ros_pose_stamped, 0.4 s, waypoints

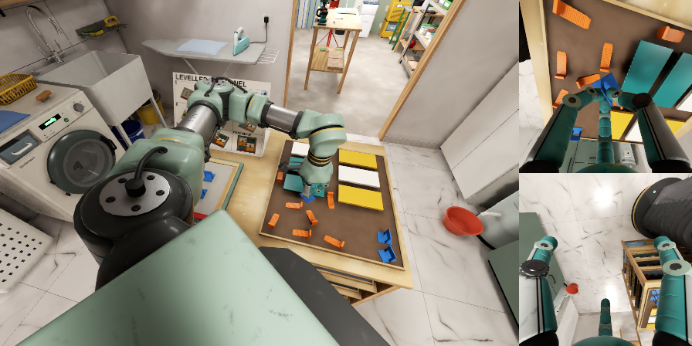R 345 -477 267, 0 0 -100, 0 100 0, 142, tips 0 -82 147, 71 41 147, -71 41 147. L 435 238 114, 4 0 -100, 20 98 1, 1, tips 0 9 147, 6 -4 146, -7 -5 146. Base. Head 50 50. Camera 76 57 642, 42 49 -77, 76 -65 0
right_pose: {position: {x: 0.3454, y: -0.4772, z: 0.2667}, orientation: {x: 0.000, y: -1.000, z: -0.001, w: 0.001}}
right_gripper: {position: 0.1421}
right_thumb: {thumb_x: 0.0000, thumb_y: -0.0818, thumb_z: 0.1467}
right_index: {index_x: 0.0707, index_y: 0.0408, index_z: 0.1467}
right_middle: {middle_x: -0.0707, middle_y: 0.0408, middle_z: 0.1467}
left_pose: {position: {x: 0.4350, y: 0.2377, z: 0.1136}, orientation: {x: 0.100, y: 0.995, z: 0.002, w: 0.020}}
left_gripper: {position: 0.0007}
left_thumb: {thumb_x: 0.0000, thumb_y: 0.0093, thumb_z: 0.1466}
left_index: {index_x: 0.0061, index_y: -0.0044, index_z: 0.1460}
left_middle: {middle_x: -0.0065, middle_y: -0.0048, middle_z: 0.1458}
base: {forward: 0.0000, left: 0.0000, turn_left: 0.000}
head: {pan: 0.865, tilt: 0.870}

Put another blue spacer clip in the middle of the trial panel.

right_pose: {position: {x: 0.3451, y: -0.4768, z: 0.2671}, orientation: {x: 0.000, y: -1.000, z: -0.001, w: 0.001}}
left_pose: {position: {x: 0.3593, y: 0.3428, z: 0.1136}, orientation: {x: -0.017, y: 0.999, z: -0.001, w: 0.027}}
left_gripper: {position: 0.0000}
left_thumb: {thumb_x: 0.0000, thumb_y: 0.0002, thumb_z: 0.1421}
left_index: {index_x: -0.0019, index_y: 0.0035, index_z: 0.1400}
left_middle: {middle_x: 0.0015, middle_y: 0.0031, middle_z: 0.1398}
head: {pan: 0.862, tilt: 0.870}
